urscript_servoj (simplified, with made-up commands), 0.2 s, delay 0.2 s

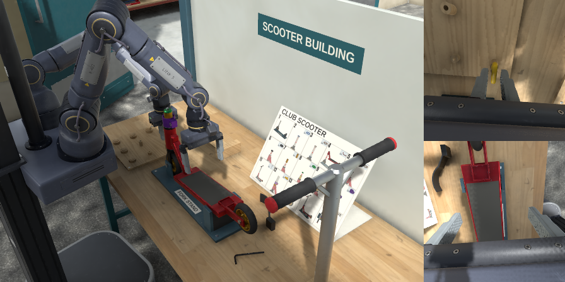R joints 38 14 -8 113 -29 38 -106, 290 -499 961, -2 -12 -99, -99 17 0, 110. L joints -6 79 31 84 -70 54 -24, 456 -57 794, 0 0 -100, 99 -17 0, 20. Torso joints 579. Base. Camera -387 -1318 1723, 55 63 -54, 73 -68 -5
right: servoj([0.6654, 0.2392, -0.1444, 1.9692, -0.5010, 0.6657, -1.8434])
right: rq_move(0)
left: servoj([-0.1102, 1.3843, 0.5357, 1.4652, -1.2268, 0.9406, -0.4237])
left: rq_move(209)
set_torso([0.579])
set_base([0.000, 0.000, 0.0000])

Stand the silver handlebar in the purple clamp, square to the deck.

left: servoj([-0.1106, 1.3955, 0.5272, 1.4600, -1.2325, 0.9316, -0.4213])
left: rq_move(255)
